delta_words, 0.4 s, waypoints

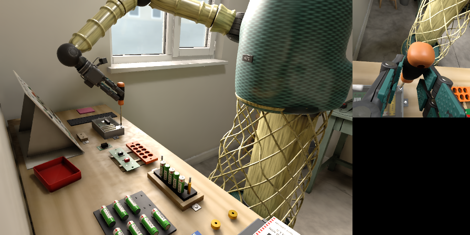R -244 282 935, 67 69 28, 41 -3 -91, 32. Base. Camera 484, 2 38 93, 100 -6 0

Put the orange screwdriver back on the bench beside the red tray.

R right 7 up 28 near 30 tipnear 5 ccw 2 tipleft 10 close 32 B500500500
